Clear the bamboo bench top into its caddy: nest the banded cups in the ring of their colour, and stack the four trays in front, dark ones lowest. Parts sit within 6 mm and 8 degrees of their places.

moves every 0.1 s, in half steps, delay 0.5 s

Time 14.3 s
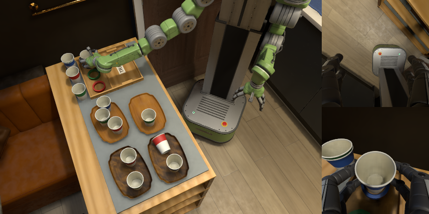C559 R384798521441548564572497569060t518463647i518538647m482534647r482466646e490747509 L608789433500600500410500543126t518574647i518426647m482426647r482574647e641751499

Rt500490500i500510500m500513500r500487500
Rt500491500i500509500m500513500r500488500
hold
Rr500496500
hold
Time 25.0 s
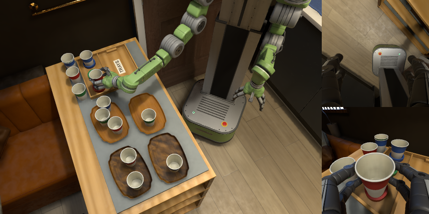C559 R407787475421537549553500585061t518461647i518538647m482534646r482465646e512752498 L608789433500600500410500543126t518574647i518426647m482426647r482574647e641751499

hold
R501514502
R501528502501500502500
R501532502502500503500
R503532501502500503500
R503526501
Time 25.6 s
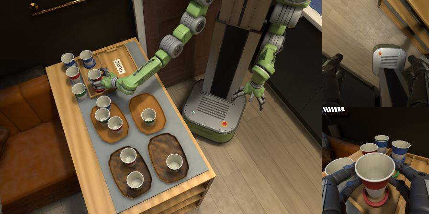C559 R405789476420534549552500586061t518461647i518538647m482534646r482465646e511753498 L608789433500600500410500543126t518574647i518426647m482426647r482574647e641751499

R501520502m500499500r500502500
R501510502t500501500i500499500r500501500
Rt500499500i500501500m500501500r500499500
Rt500498500i500502500r500498500
Rt500497500i500502500m500502500r500497500
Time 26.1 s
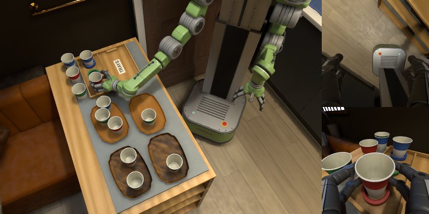C559 R405796476419532549552500585061t518461647i518538647m482534646r482465646e509754497 L608789433500600500410500543126t518574647i518426647m482426647r482574647e641751499

Rt500497500i500503500m500503500r500497500
Rt500495500i500506500m500508500r500493500
Rt500490500i500511500m500514500r500488500
Rt500492500i500509500r500489500
hold
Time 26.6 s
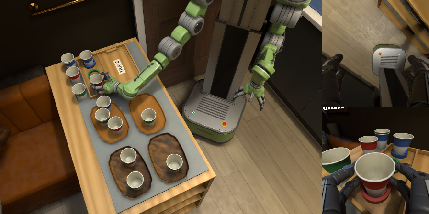C559 R405799476419532549552499585063t518460647i518539647m482535646r482463646e509754496 L608789433500600500410500543126t518574647i518426647m482426647r482574647e641751499

hold
hold
hold
hold
R515478494
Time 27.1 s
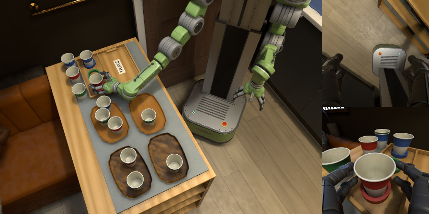C559 R405799476419532549552499585083t518450647i518549647m482548647r482452646e509754496 L608789433500600500410500543126t518574647i518426647m482426647r482574647e641751499

R526458485
R530454484499500498500
R525460487499500494500
R517470493494500482500
R510480497490500471500
R504486500487498466500
R504490500487496466500
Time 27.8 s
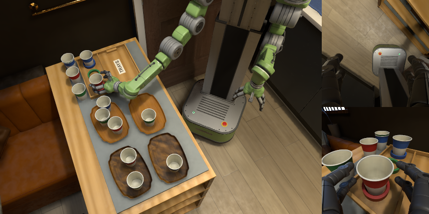C559 R407795475419532549552500586085t518450647i518550647m482550646r482450646e511754497 L608789433500600500410500543126t518574647i518426647m482426647r482574647e641751499

R506488499485496467500
R508488498485496467500
R508488498485496467500
R508490498485494467500t500502500i500498500m500498500r500501500
R508490498485494467500
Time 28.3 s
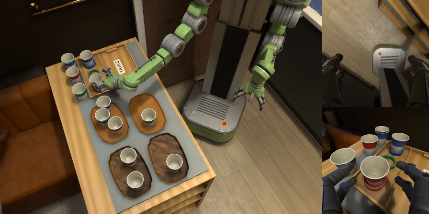C559 R412788472427550546550495586085t518450647i518550647m482550646r482450646e512750498 L608789433500600500410500543126t518574647i518426647m482426647r482574647e641751499

R506490499485494467500
R508492498484494465500
R508492498482494466500
R508492498483494468500
R508494498483494468500e464458505 Le499502498
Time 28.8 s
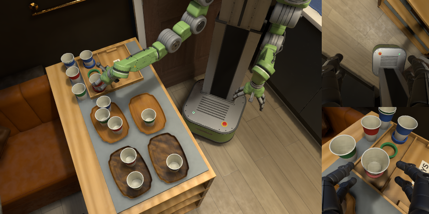C559 R414787471445576534544492589085t518450647i518550647m482550646r482450646e508743499 L608789433500600500410500543126t518574647i518426647m482426647r482574647e641751499

R508494498483494468500
R507494500482494469500
R509496499482492469500e458482508
R508496498483492471500e460488507
R506496499487496482500e474492504
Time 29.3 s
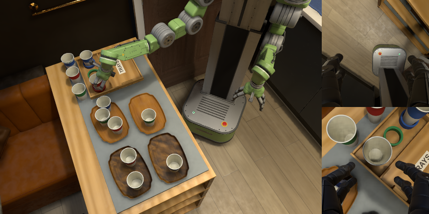C559 R416785470470593519536493593082t518451647i518549647m482548646r482451646e499734501 L608789433500600500410500543126t518574647i518426647m482426647r482574647e641751499

hold
R503496501500500500500
hold
R503498501
hold
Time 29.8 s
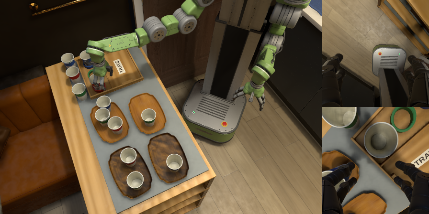C559 R419785468498600502529498596082t518451647i518549647m482548646r482451646e488727502 L608789433500600500410500543126t518574647i518426647m482426647r482574647e641751499

hold
B502497500
B509488500
B519475500
B527464500
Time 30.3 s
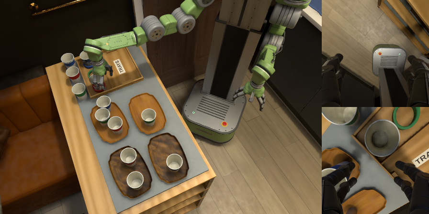C559 R419785468500600500528500596082t518451647i518549647m482548646r482451646e487726503 L608789433500600500410500543126t518574647i518426647m482426647r482574647e641751499

B532458500
B533456500
B531458500
B526465500
B518476500
